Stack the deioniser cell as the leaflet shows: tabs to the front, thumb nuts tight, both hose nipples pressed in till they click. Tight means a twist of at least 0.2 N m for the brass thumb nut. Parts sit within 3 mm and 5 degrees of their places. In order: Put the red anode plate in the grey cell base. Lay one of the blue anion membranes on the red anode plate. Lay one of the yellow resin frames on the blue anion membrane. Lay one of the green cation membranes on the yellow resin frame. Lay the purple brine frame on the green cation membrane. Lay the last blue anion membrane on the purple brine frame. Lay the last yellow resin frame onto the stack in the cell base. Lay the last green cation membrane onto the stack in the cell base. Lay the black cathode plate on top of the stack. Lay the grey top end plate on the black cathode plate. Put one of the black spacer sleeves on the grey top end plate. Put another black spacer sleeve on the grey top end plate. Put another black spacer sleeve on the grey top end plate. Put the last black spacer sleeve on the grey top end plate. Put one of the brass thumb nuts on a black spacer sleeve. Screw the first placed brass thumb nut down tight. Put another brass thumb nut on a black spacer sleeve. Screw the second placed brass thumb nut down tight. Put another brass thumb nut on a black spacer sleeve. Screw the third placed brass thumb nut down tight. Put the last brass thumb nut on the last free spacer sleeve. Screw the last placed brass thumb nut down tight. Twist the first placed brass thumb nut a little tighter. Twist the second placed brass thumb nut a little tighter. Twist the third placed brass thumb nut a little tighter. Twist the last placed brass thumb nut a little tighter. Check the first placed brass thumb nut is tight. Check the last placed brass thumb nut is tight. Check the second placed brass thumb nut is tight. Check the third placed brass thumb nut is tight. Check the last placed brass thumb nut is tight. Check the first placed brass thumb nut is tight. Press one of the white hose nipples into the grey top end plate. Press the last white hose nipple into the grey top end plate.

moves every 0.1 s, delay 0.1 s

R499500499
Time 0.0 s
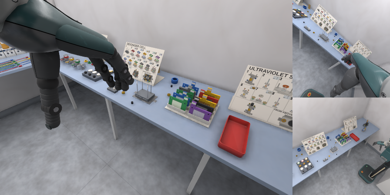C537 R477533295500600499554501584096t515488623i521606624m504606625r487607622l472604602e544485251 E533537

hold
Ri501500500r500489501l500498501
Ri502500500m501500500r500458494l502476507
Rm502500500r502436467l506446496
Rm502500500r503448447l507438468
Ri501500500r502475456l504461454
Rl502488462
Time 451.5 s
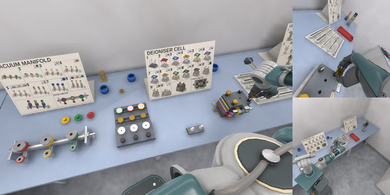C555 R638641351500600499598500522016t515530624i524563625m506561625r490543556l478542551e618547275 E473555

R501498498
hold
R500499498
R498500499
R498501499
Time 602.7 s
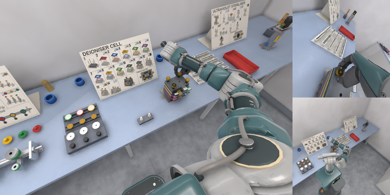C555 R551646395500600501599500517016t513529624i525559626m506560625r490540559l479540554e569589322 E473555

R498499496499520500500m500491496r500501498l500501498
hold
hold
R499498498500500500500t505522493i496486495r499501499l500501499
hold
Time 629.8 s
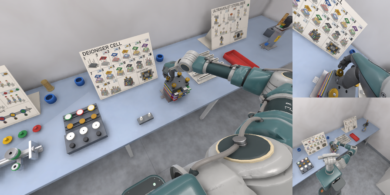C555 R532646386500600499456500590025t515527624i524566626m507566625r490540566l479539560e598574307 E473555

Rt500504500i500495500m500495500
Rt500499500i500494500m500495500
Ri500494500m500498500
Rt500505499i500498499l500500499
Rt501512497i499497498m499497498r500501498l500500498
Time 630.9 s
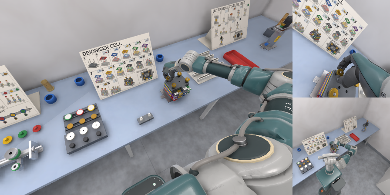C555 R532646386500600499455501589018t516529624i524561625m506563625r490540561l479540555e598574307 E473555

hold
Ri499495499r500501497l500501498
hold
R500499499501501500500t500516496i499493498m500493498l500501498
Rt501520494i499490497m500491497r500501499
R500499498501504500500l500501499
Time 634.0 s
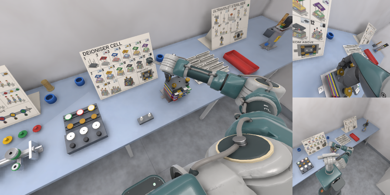C555 R532646386499600501541500591014t512532623i525557625m505564625r490543556l478542551e588586312 E473555

R500499499500498500500
hold
hold
Rt514527489
hold
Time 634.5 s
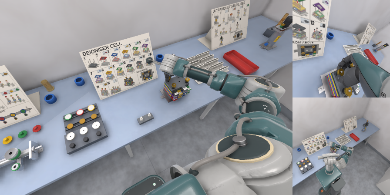C555 R532646386499600501540500592014t513532624i525557625m505564625r490543556l478542551e588586311 E473555

R500499498500499500500t508514496i498494498m500491497
R500499498500495500500t499500500i500499500m500499500
R500499499500492500500t500499500i500501500m500501500
R500499498500490500500t500499500i500502500m500501500
R500499498500490500500t501499500i500502500m500502500
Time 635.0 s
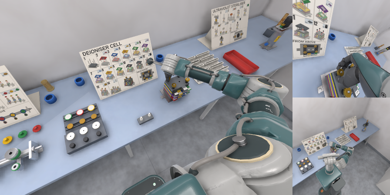C555 R532646386499600501531500595018t512529624i526559625m505565626r490543556l478542551e590584310 E473555

R500499498500490500500t501498500i500503500m500503500
R500498499500493500500t502492500i500512500m500509500r500498503l501498502
R499496498500496500500i499514500m501507500r500499503l500499503
R499489498t502495500i498509500m501503500r500498507l501498506
R499479499i498502500r500500504l500500504
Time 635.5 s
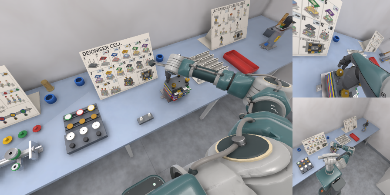C555 R532644386499600500521500598036t514522624i525573625m506573626r490542560l478540554e592582310 E473555

R499478499l500500502
R499486498r500500502l500500502
hold
R500499499r500500502
Rr500500502l501500501
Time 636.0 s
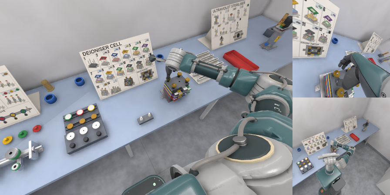C555 R532638386499600501521500598035t515522624i524571625m506572626r490541564l478540558e593580310 E473555

Rl501500501
Rr500499501
R501498495500494500500r500499501l500499501
R504496488500485499500
R509496480500474499500
R512498474500466499500
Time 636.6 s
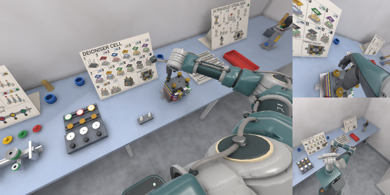C555 R533638383500600500508500600035t515522624i524571625m506572626r490540566l478539560e599575306 E473555

R513500474500465500500
R510503478500470500500
R507505484500478500500
R504505489499485500500
R502502494500491500500
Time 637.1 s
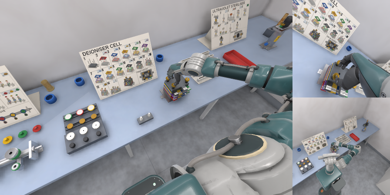C555 R538639374500600500460500592035t515522624i524571625m506572626r490540566l478539560e607562299 E473555

R501500496
hold
hold
hold
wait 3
R500503499
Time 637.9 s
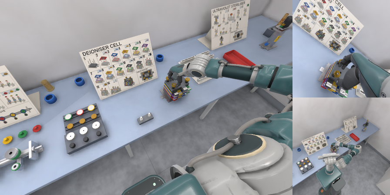C555 R539640373500600500455500589035t515522624i524571625m506572626r490540566l478539560e607561298 E473555

R500507499
R500510499
R500510499
R500509499500500500500
R500509499
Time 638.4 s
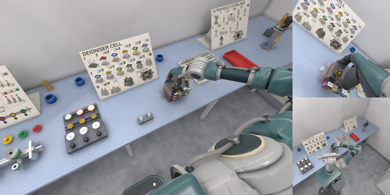C555 R539644373500600500455500589035t515522624i524571625m506572626r490540566l478539560e606564299 E473555

hold
hold
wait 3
Rt500504500i500496500m501495499
hold
Rt500504500i500495500m500495500
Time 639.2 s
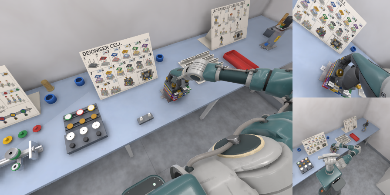C555 R539646373500600500455500589031t515523624i524570625m506569625r490540566l478539560e606564299 E473555

Rt500503500i500495500m500496500
Rt500503500i500495500m500496500
Rt500503500i500495500m500495500
Rt500503500i500495500m500496500
Rt500499500i500495500m500501500
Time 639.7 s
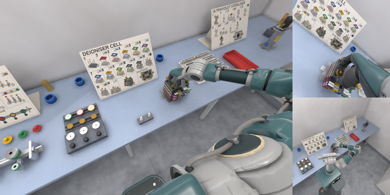C555 R539646373500600500455500589021t515527624i524562625m506563625r490540566l478539560e606564299 E473555

Ri500495500m500501500
R500500498t500504499i499499499m500497499
Rt501509498i499497498m500494498r500500498l501501498
Rt501507499m500495499r500500497
Rt501507499i499496499l501500497
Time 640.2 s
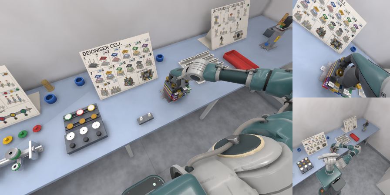C555 R539646373500600500455500589018t515528624i524560625m507563625r490540564l479539558e606564299 E473555

Rt501508498i499495499m499495498r500500497l501500497
Rt500509498r500500497
Rm499494498l500500498
Rr500500497l500500498
Rl500500498
hold
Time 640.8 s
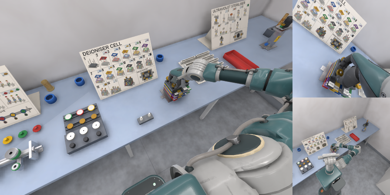C555 R539646373500600500455500589018t515529624i524560625m506562625r490540560l479539554e606564299 E473555

Rt501513497i499493498m500492497r500501498l500501498
R500500499500501500500t502522493i498489496m500488495
R500500499500502500500t502526491i498487495m500486494
R500500499500507500500t502528490i497486495m499485494r500501499l500501499
R500499499500512500500
R500499499500515500500m499485493l500501499
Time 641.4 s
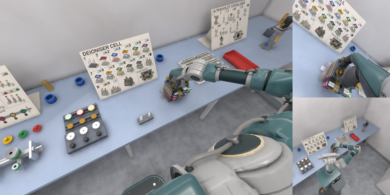C555 R539646373500600500460500592016t514530624i524559625m506562625r490541557l478541552e606565300 E473555

R500500499500515500500r499501499
R501499499500515500500
R501499499500515500500t507528489i498487495r500501499
R501500499500515499500
R501499499500516499500
